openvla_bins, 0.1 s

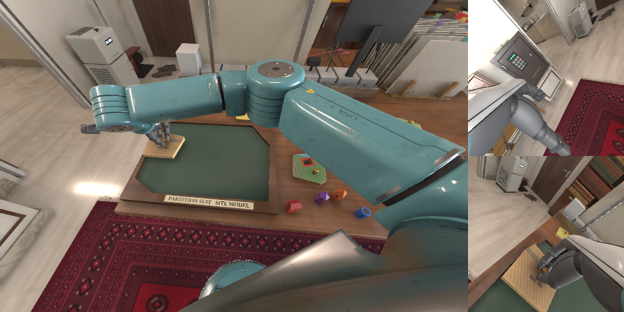R -228 -50 498, -4 59 80, 3 -80 60, 3, tips 14 36 124, 24 53 125, 6 56 125. L -484 329 -80, 0 58 81, 87 40 -28, 96, tips 15 12 123, 21 -106 124, 4 -106 125. Base. Head -22 54. Camera 435, 0 -58 -81

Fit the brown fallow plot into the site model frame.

128 129 129 128 130 130 0 128 128 128 128 128 128 128 128 128 128 128 128 128 128 128 255 128 128 128 128 128 128 128 128 128 128 128 128 128 128
